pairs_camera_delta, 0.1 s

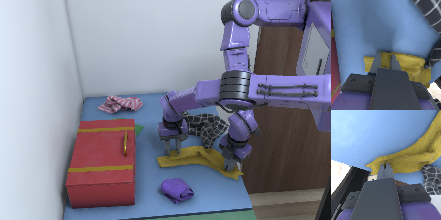R 221 196 1240, -8 76 65, -69 -51 51, 4. L 28 147 1314, 2 80 60, 98 -12 13, 27. Base. Camera 890, -2 -82 -57

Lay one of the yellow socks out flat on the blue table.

R: position x=+0 y=+1 z=+1 rotation rx=+0.1 ry=+0.0 rz=-0.1 grip=+3 | L: position x=+0 y=+7 z=+5 rotation rx=+0.0 ry=-0.1 rz=+0.0 | base forward=+0 left=+0 turn_left=+0.0
